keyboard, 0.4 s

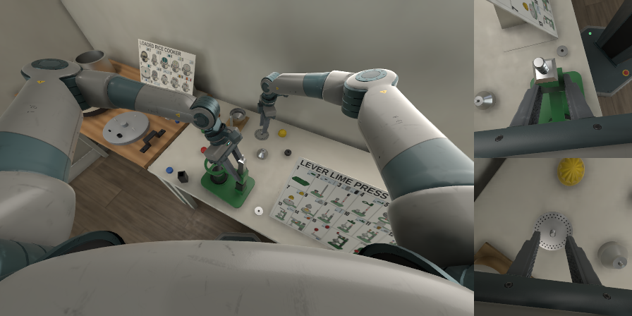R 144 644 603, 1 100 0, 15 0 -99, 45. L 14 523 262, 38 89 -25, -54 0 -84, 36. Base. Camera 705, 0 85 53, 100 0 0

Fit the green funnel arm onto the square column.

L> d1 f14 x35
